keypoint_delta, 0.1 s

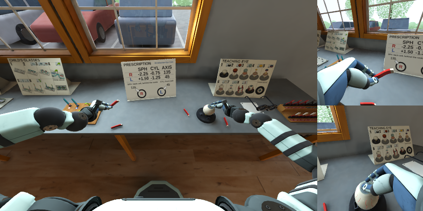R 355 521 461, -56 65 50, 68 3 73, 1, tips 13 29 105, 13 49 106, 5 36 62, -8 34 55. L -262 428 368, 51 69 52, 71 0 -70, 0, tips 14 -31 105, 15 -44 106, 5 -37 54, -8 -36 48. Base. Head 0 49. Camera 648, 0 75 66, 100 0 0

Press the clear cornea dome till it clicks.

R499507500t500500499i500500500m500500500r500500500 L500500500503500497497500503t501492498i501508497m500500500r500500500 B500500500
